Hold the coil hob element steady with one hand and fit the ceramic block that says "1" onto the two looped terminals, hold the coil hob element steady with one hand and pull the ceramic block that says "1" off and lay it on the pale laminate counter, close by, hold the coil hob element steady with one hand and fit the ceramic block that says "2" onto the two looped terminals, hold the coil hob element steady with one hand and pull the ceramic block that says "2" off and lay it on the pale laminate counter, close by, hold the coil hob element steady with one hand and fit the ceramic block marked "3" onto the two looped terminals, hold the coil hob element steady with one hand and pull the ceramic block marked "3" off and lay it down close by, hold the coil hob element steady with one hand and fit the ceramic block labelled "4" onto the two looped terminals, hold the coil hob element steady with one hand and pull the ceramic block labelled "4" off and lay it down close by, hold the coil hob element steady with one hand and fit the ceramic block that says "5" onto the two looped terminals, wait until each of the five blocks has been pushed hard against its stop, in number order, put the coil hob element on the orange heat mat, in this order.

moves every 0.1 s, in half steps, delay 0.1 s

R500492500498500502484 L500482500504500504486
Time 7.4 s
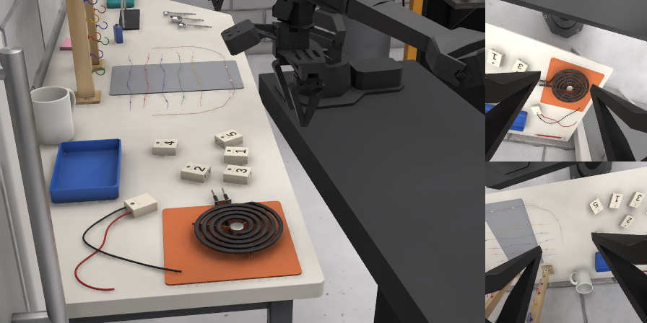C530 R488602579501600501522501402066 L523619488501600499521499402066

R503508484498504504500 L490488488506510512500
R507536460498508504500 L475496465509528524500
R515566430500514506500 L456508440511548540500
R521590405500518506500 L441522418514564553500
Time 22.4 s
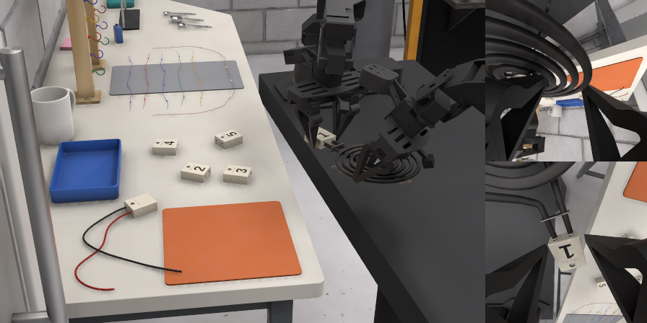C530 R536646519495600508414500449049 L547642482446581524449491414042

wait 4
L496474506
hold
R500486492
hold
hold
R492486490496498502460
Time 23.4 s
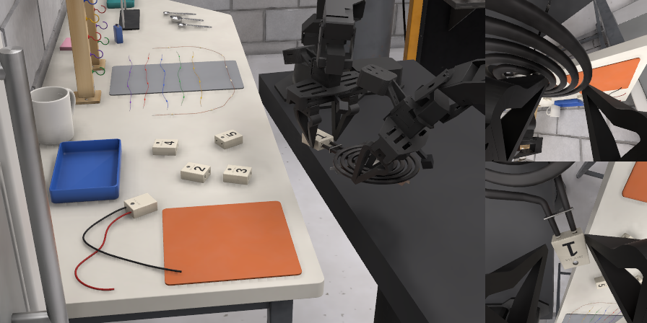C530 R536646519495600508414500448049 L547642481446581523450491414042

R484486491498500502460 L494476502508496502500
R472490499502498500460 L490482492504494502500
R464494511506496498490 L485488479502490502500
R455498518510494498490 L483492471500488500500
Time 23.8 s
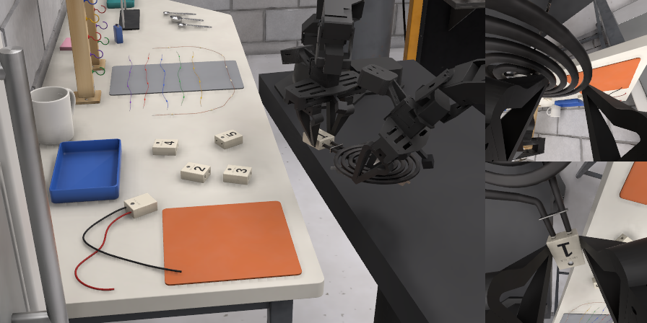C530 R535646518495600508415500447035 L547642481446581523450491414042

R449500524512492498490 L479494465498488500500
R449500528512502500500 L479496463496488500500
R449500530512512500500
R449500534510528502500 L477496461
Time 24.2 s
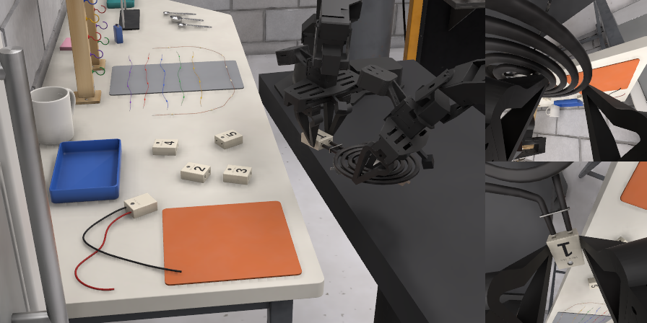C530 R534645518496599510418502442035 L547642481446581523451491413042

R449500534510540502500
R449502536508544502500
R449502538
R463496527504508500500
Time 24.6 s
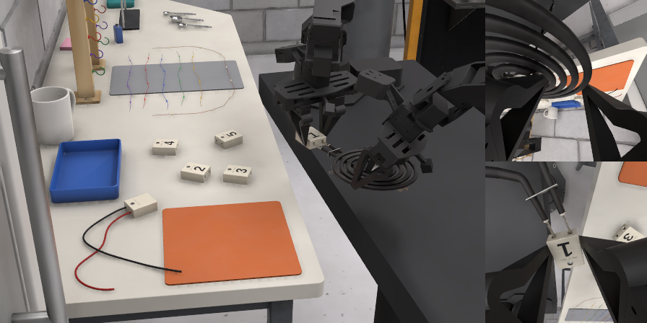C530 R530647522497599514410504457035 L545644478446582519452488413042

R488488512500484500500 L494480498
R498484506496476500500
R498482504496480500500 L500478506
R498480502494488502500
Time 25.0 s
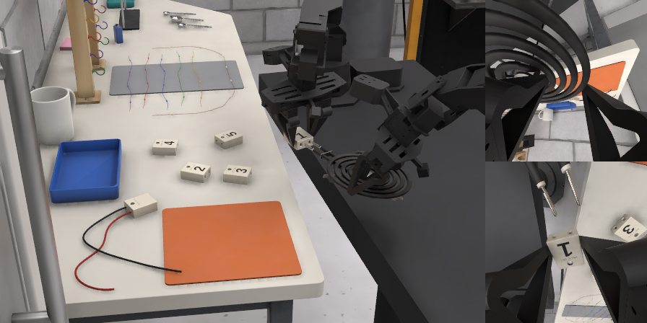C530 R527648525498598517412506453035 L544644476445582516455487412041

hold
L500478508
hold
R496474498492496502500
R476476505492480502500
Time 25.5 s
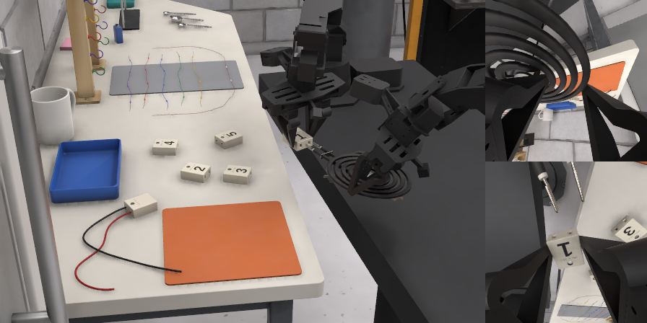C530 R527649525497598517414506450035 L544644476445582516455487412041

R451480514490460502500
R423484523488438502500
R403486531486424501500
R395490534486416501500
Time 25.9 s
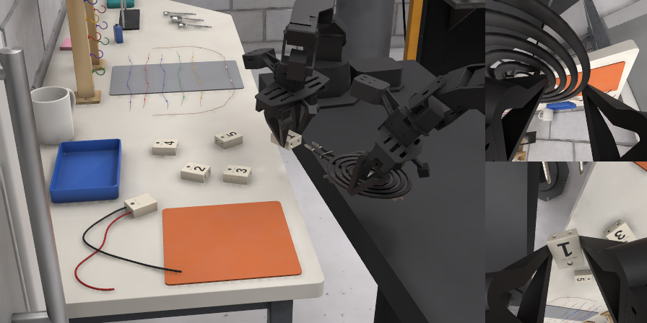C530 R520650528494599514430506429035 L544644476445582516455487412041

R397492536486414503500
R407498533486420503500
R423508527486432501500
R447524516490456502500
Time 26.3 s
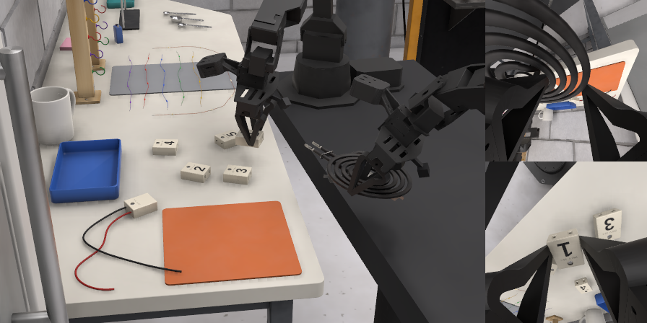C530 R504653534491599506472504404035 L544644476445582516455487412041

R470538509494478500500
R488538502
R496538500500498500500
R498526500
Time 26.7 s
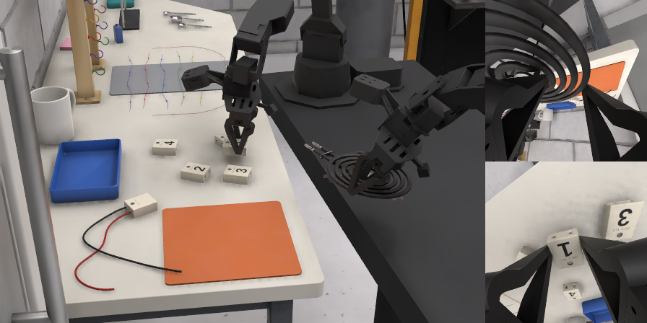C530 R499659536490600503486501401035 L544644476445582516455487412041

R498518500
R498510500
hold
hold
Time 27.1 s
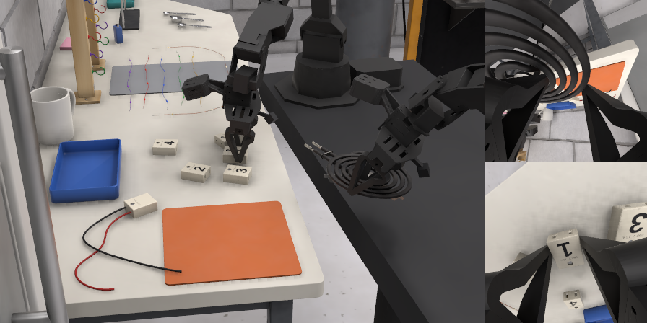C530 R499663536491600503486502401035 L544644476445582516455487412041

hold
R496486494496500502500
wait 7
R496486494496500502516
hold
hold
hold
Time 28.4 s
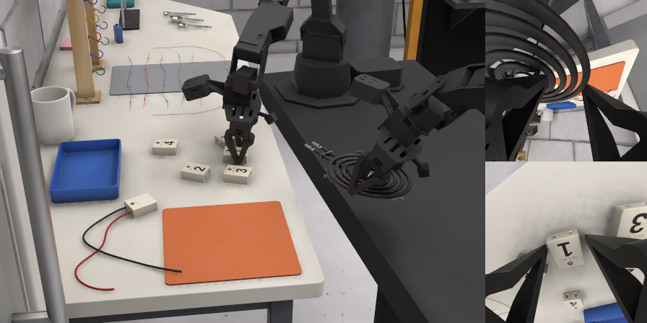C530 R499663536491600503486502401051 L544644476445582516455487412041

R496478492
R495448486494502502500
R485422471492506504500
R452422444490514504500
R421438423490524502500
R403462416492530500500
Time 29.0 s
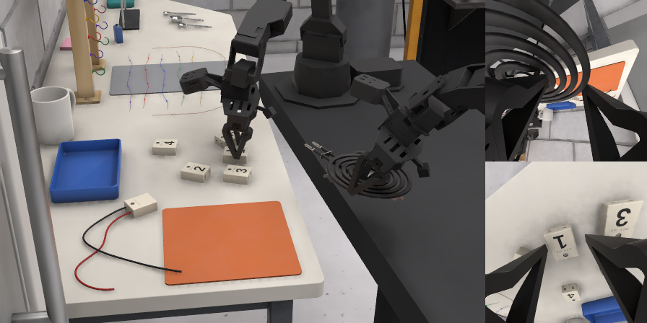C530 R496655532490600502483500401051 L544644476445582516455487412041

R407480427494530498500
R428480443494522500500
R453482458494514502500
R473482473494508502500
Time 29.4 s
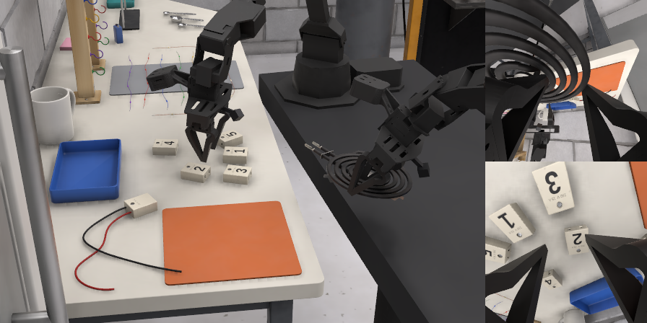C530 R483654522492600502468499405051 L544644476445582516455487412041

R487484484
hold
hold
hold
R496508496498506502500
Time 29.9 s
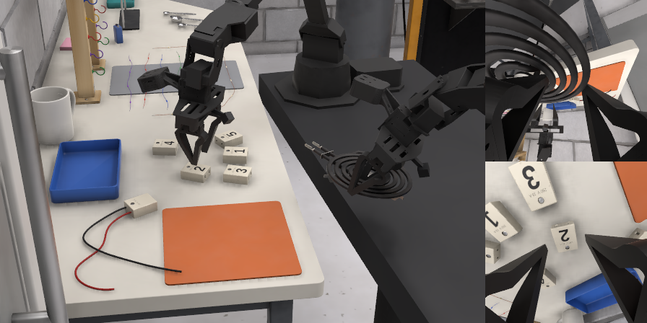C530 R481654520492600501467499406051 L544644476445582516455487412041

R496528498500510502500
R496538498
R496538500500506500500
R496528500
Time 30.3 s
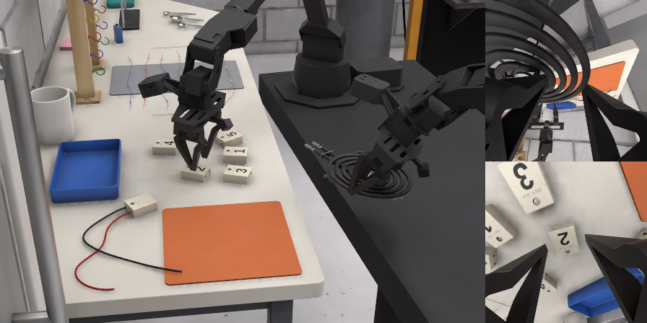C530 R481658520492600502463499407051 L544644476445582516455487412041

R494520500
R494510500
hold
hold
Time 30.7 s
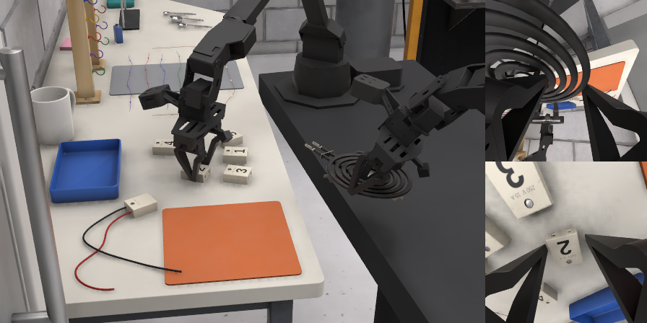C530 R481662520492600503462500407051 L544644476445582516455487412041

hold
hold
R498494498498502502460 L505478524506508492500
R496488498496500502460 L509476538505518484500
R496448494494500504460 L508474544505520482500
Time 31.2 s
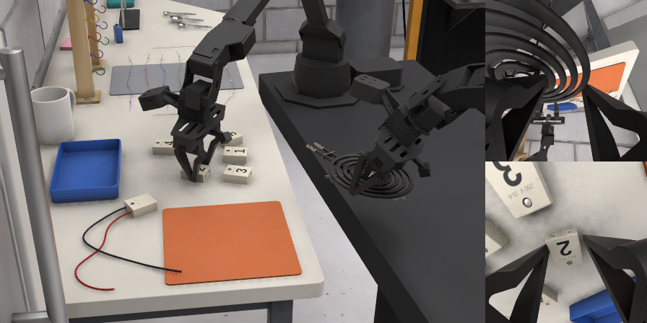C530 R481663520492600503462500408034 L545644476448584517452488413041

R498406492492500504490 L503476538507514484500
R522384499492510504490 L501480528
R552374504490520504490
R594398507492536504500
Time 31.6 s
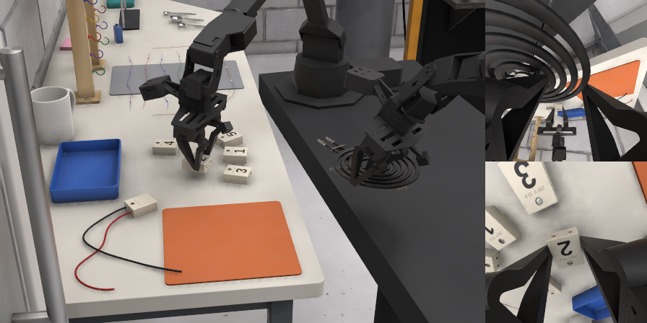C530 R482656521493600504459501409035 L547643481457588521443492418041

R630432513494542500500
R648452513494548498500
R652458515494550498500
R649460519496552498500
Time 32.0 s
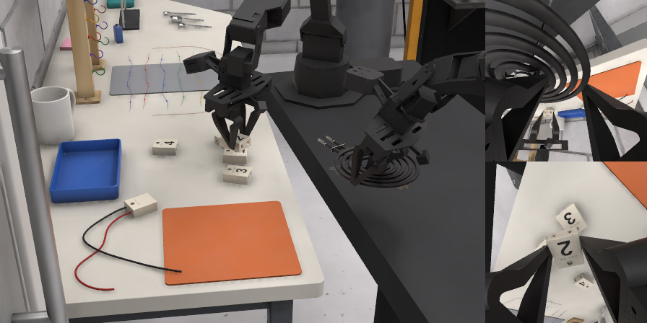C530 R502649524495600505437501423035 L547643481458588521443493418041

R645462523496550498500
R633464519496544498500
R616466508496536498500
R582476493496524500500
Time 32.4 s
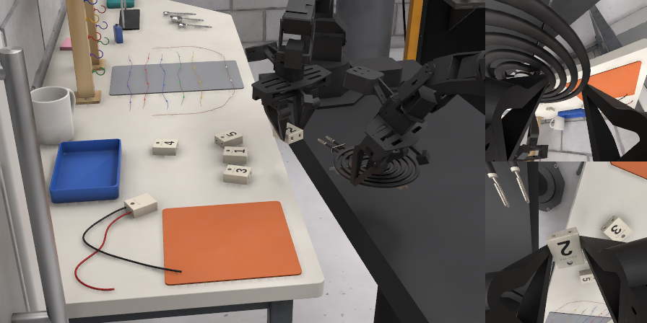C530 R525646527498600507417502444035 L547643481458588521443493418041

R551484480496512500500
R525486481496504500500
hold
hold
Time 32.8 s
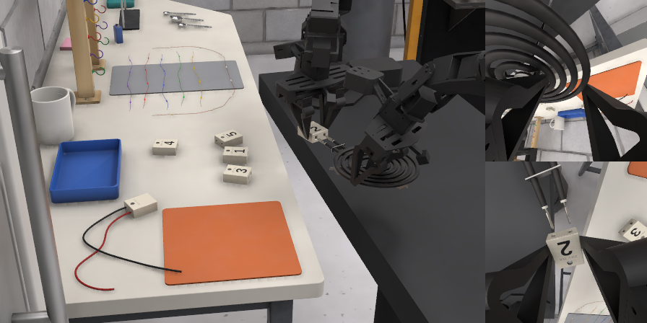C530 R533646525499600507413503451035 L547643481458588521443493418041

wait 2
R503488484496502502500
R507488478496502504500
R509488474496502504500
R513486474
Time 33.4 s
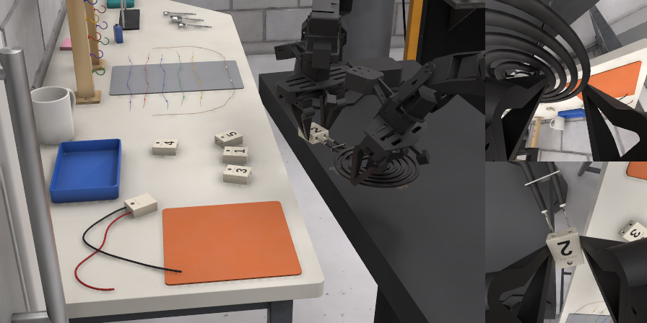C530 R533646524499600507412502452035 L547643481458588522443493418041

hold
R507486484496500500500
hold
hold
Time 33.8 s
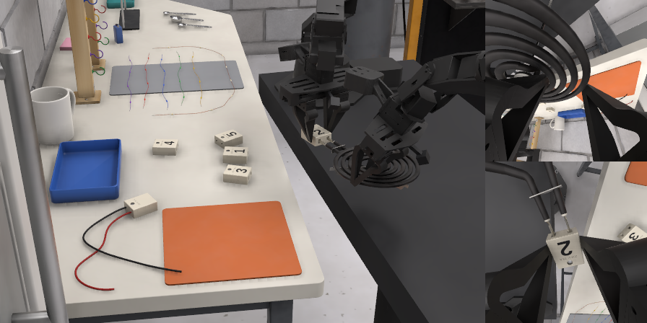C530 R534646523498600508412502452035 L547643481458588521443493418042

hold
R509486480492494502500 L494482514
R513486474490488502500 L495480518506500502500
R523482465488486502500 L497476524510502502500
R540478457486484497500 L501470532512506504500
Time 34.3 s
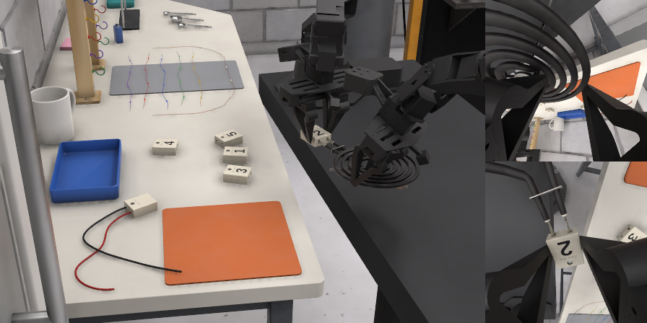C530 R534646522497600508413501451035 L547643481458588521444493418042

R550474450484482497500 L505466540514508504500
R558470446484474495500 L508462548516510507500
R560470446482470497500 L510460552516510507500
R562468446480470497500 L510460554518510507500
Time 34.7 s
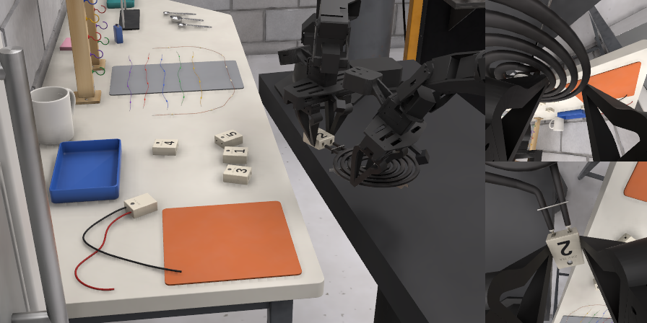C530 R535646520497600507417502445035 L547643481458588521444493418042

hold
R564468450480486495500 L510460556
R568468452480504495500
R570466454480524493500
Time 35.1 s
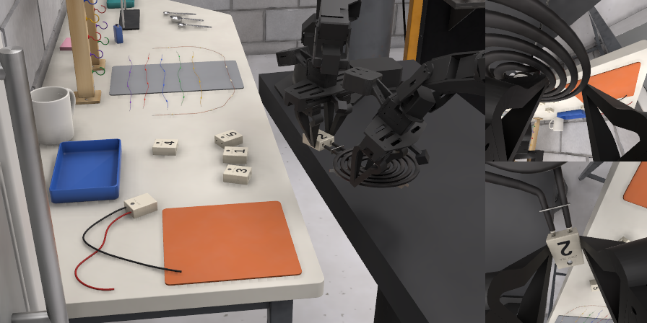C530 R535646519497600507418502442035 L547643481458588521444493417042

R568468458480528493500 L512458554
R564468458480516495500
R554468456480488497500
R550468456480464497500
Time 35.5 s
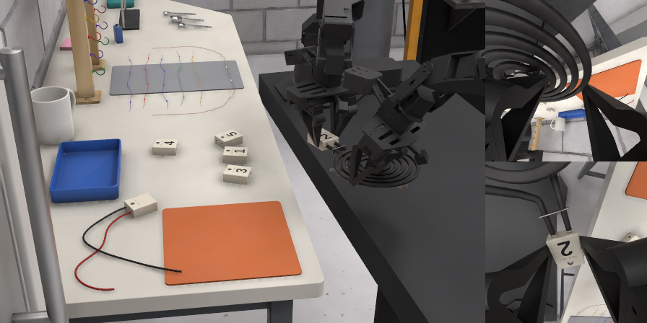C530 R537646519498600508413502452035 L546643481458588521442492419042

R548468456480460497500
R550468456
R556466454480482497500 L512458556520510507500
R560466454478494497500 L512456558
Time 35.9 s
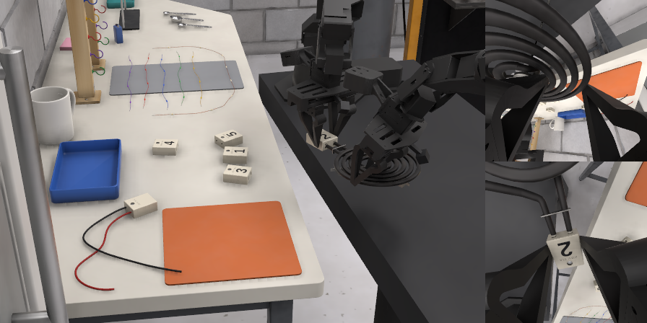C530 R537646519497600507417502445035 L547643481458588521444493418042

R562464454478496495500 L512456558520512507500
R560466454 L512456556
R545470460482496497500 L508462546516508507500
R527476467486498497500 L503470536514506504500
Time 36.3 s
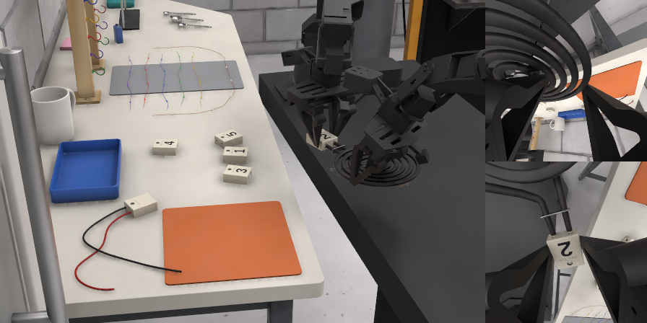C530 R537646519497600507415502447035 L547643481458588521443492418042

R507482476490502500500 L499476522510502504500
R491488484494506502500 L496484510506498502500
R484488487 L496484506
R484488489496506502500 L498486506
L498486506506498500500
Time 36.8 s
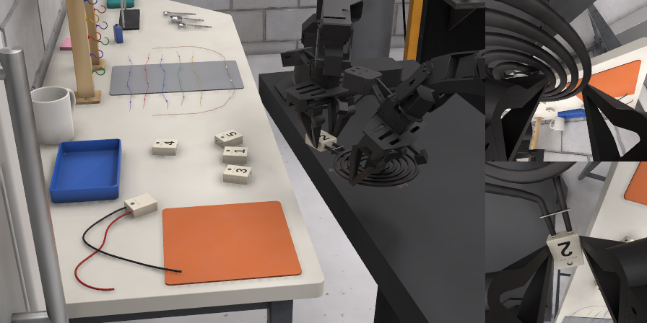C530 R536646518497600507415502447035 L546643481458588521443492418042

hold
hold
R490486492494504502514
R494486490494502502500 L500484508506498502500
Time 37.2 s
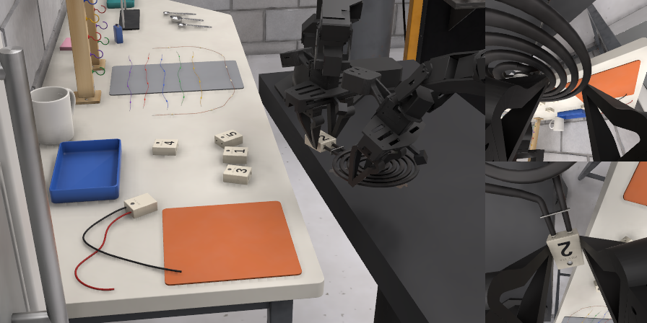C530 R536647518497600507415502447035 L546643481458588521443492418042

R494486490494500502500
R498488492
hold
hold
hold
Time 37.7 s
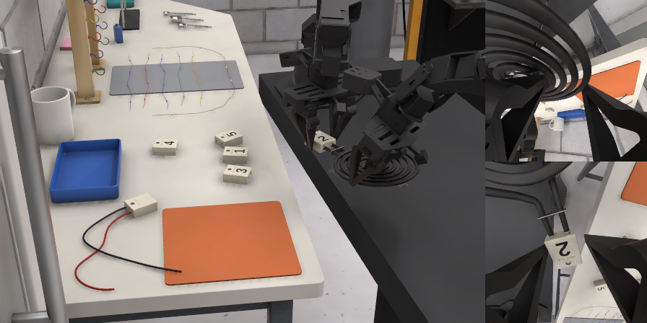C530 R535647518497600507415501448049 L546643481458588521444492418042

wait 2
R504482498494500500460 L498486506
R504478502494500500460 L496486502504498502500
R492478512496498500460 L494492494502496500500
R477480519500494502490 L493496486498494500500
R465482527504492502490 L489500476496492500500
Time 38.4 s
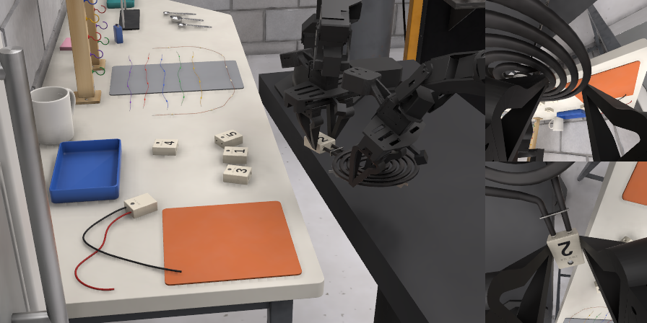C530 R536647518497600506415501448035 L546643481458588520444492418042

R455486532506492502490 L485502467492490498500
R453488534508500504500 L483504463
R451490536508508504500
R451492538510524504500 L481504463
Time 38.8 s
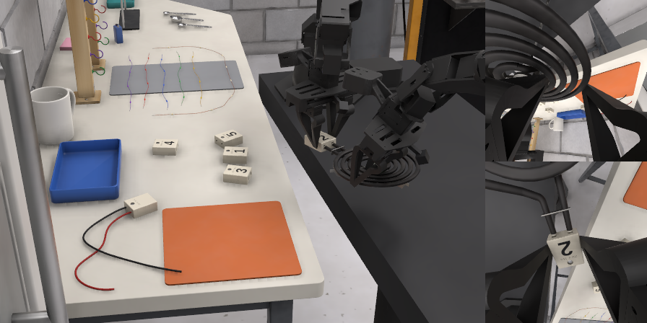C530 R536646518497600506417501444035 L547643481458589520444492418042

R450492542510538504500
R451490540508540504500 L481504463
R459486533
R484478513496502502500 L490490492
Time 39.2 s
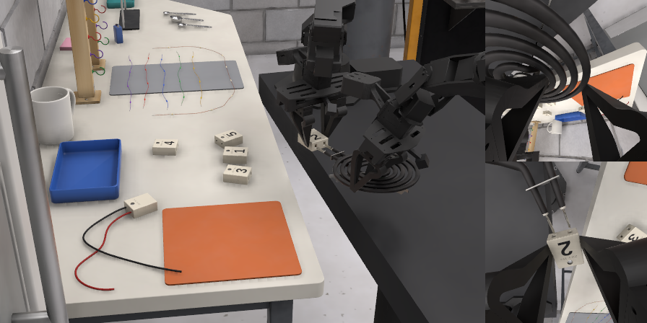C530 R530648524498599513409503459035 L545645476459590515446489416041

R498474506494482500500 L500488504
R496474504492476500500 L500486506
R496474504492480500500 L500486508
R496474502492488502500
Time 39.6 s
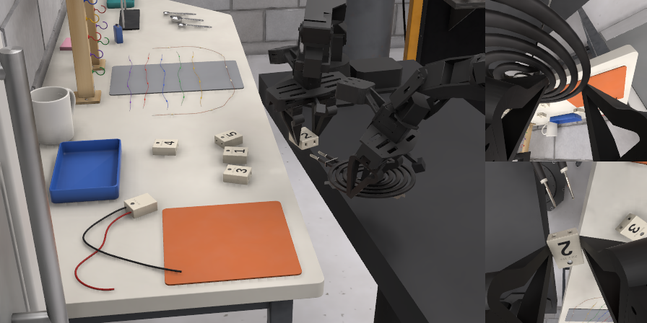C530 R529648525498599513412504454035 L545645476459590514447489416041

hold
hold
R496476496
R492476496492498502500
R468484491492488502500
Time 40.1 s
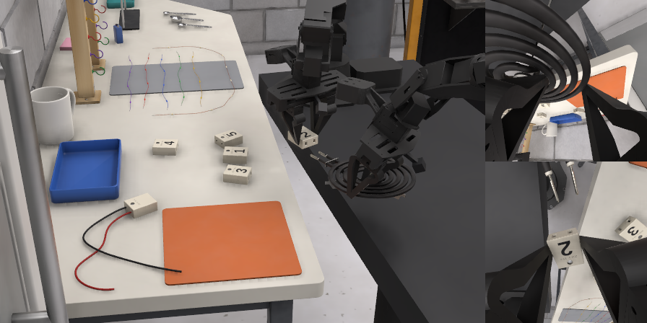C530 R529648526497599513414504449035 L545645476459590514447489416041

R439490484494478502500
R397496480492466504500
R367500477492458504500
R351502477492452504500
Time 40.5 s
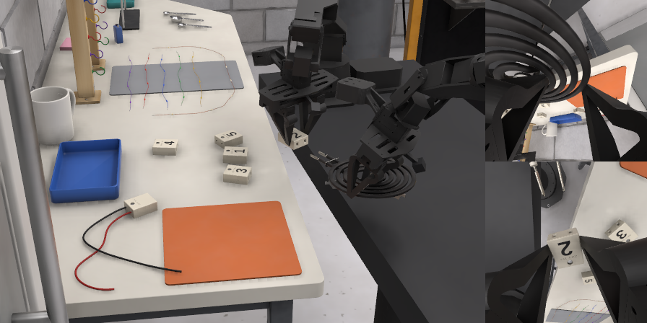C530 R522649525496599512421504439035 L545645476459590514447489416041

R347502474490450504500
R349502475490450504500
R357502473490452504500
R373510475490458504500
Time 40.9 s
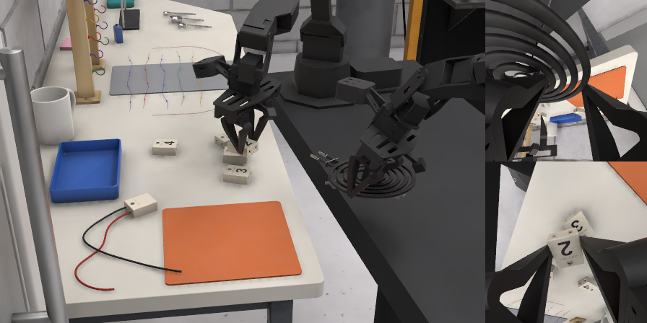C530 R499651522493600507442502418035 L545645476459590514447489416041

R397520478492468504500
R434530488494480504500
R468534493498492502500
R486528494
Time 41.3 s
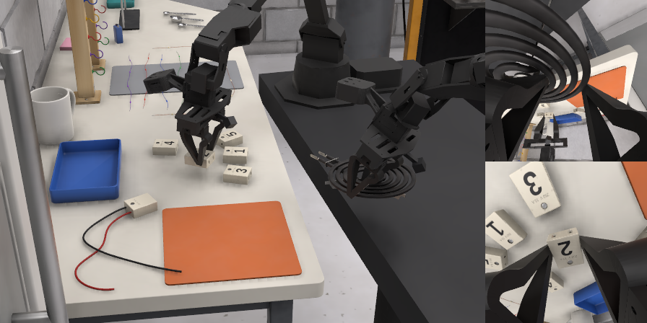C530 R482656521492600504460501408035 L545645476459590514447489416041

R494524494
R494516496
R496512498
hold
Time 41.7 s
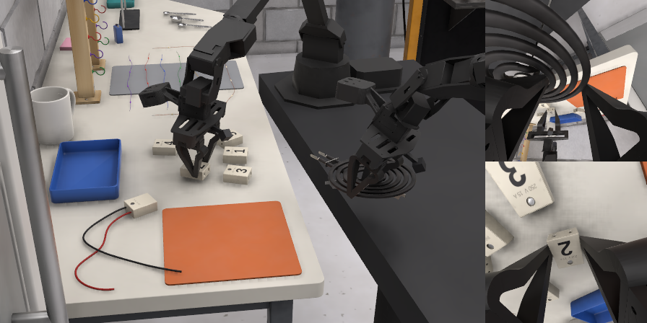C530 R481662520492600504461501408035 L545645476459590514447489416041

hold
hold
R496480494496500502500
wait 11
R496480494496500504516
hold
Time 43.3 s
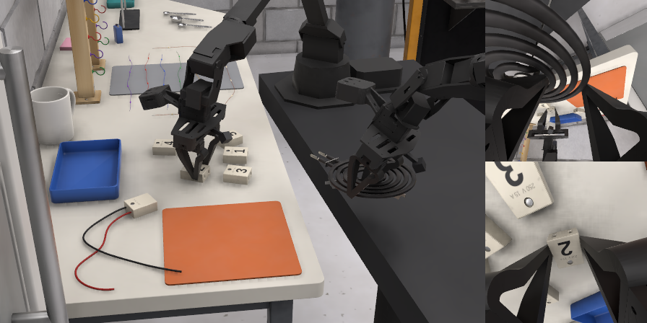C530 R481662520492600504461501408049 L545645476459590514447489416041

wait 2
R496476494
R500450492494498504500
R506418488492496504500
R541406483490488504500
